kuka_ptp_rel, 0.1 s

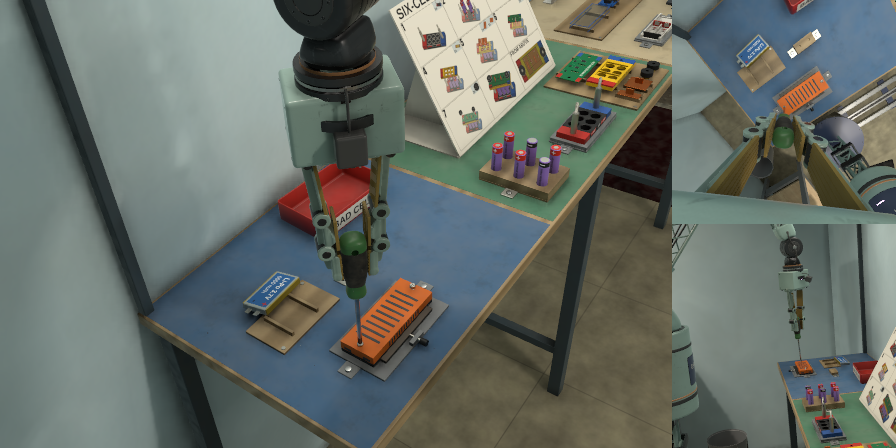R joints -11 32 128 2 20 52, 604 112 194, 0 1 -100, -68 -73 -1, 30. Torso joints 220. Base. Camera 186 601 771, 52 -58 -63, -78 -61 -8

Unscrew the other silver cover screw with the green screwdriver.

PTP_REL {A1 0.17, A2 -0.06, A3 0.11, A4 0.35, A5 -0.09, A6 -9.29}
GRIP(0.0)
